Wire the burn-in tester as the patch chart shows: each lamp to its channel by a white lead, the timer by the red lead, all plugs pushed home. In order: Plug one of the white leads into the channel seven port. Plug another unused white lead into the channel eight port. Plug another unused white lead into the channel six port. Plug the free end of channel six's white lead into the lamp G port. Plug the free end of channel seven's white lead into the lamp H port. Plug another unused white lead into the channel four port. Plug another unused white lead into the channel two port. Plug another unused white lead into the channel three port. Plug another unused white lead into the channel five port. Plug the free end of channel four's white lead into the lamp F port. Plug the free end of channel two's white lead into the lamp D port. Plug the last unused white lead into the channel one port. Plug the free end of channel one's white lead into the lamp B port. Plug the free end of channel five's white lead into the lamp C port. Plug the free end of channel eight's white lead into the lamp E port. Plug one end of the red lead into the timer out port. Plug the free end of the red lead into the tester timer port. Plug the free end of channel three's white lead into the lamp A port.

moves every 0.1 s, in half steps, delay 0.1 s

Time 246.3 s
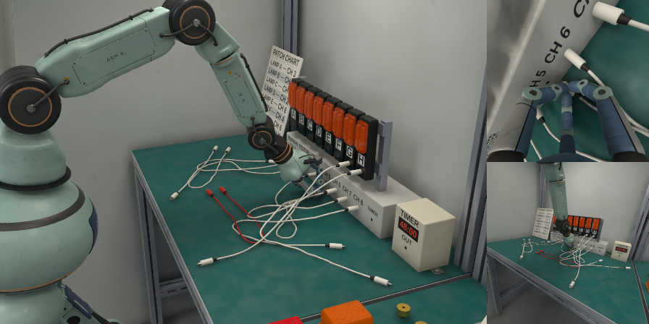C523 R548671583563576517431564466009t500488646i512504646m489505646e469548552

Ri504505501
Ri503504500
R500500500
R500502500m498502501
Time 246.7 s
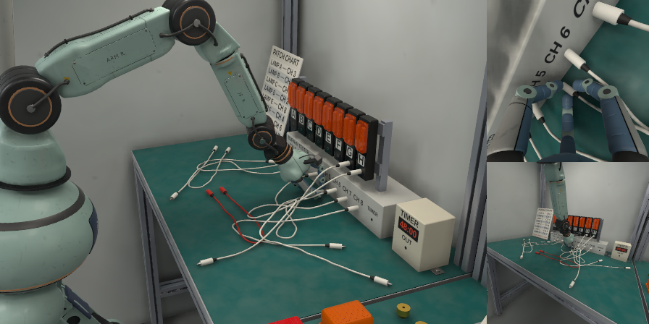C523 R548671583562576517431564466019t500483647i516510646m486507646e469548552

R502504501m498503501
R502506501i501500501
Ri500500501m497503501
Rt500505500i497498501m502500501
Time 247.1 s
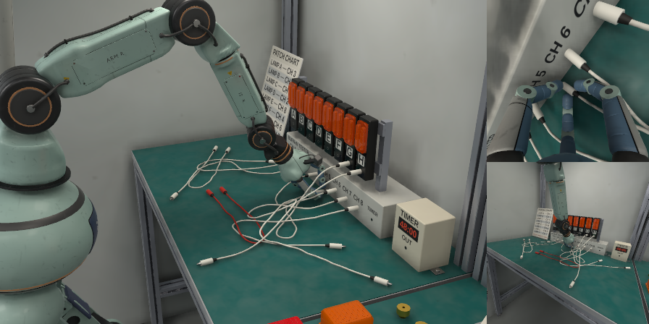C523 R548671583563576517431564466019t500483647i516510646m486507646e469548552

Ri496498500m502499501
Rt500505500i496498500m503499501
Rt500505500i495498500m504499501
Rt500505500i499500500m499502501
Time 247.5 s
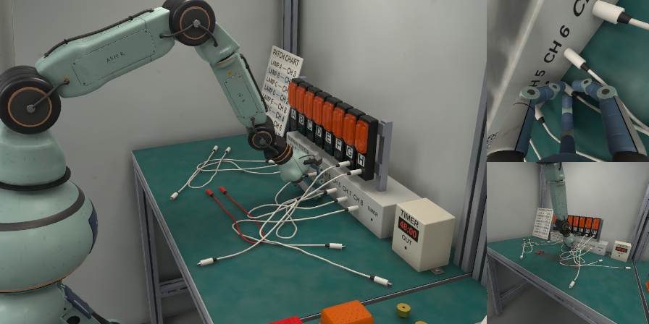C523 R548672583562576517431564466012t500487647i514507647m488506646e469548552

Rt500504498i495498498m504499498
Rt500508496i489494495m510496495
Rt500511494i485492492m515493492
hold
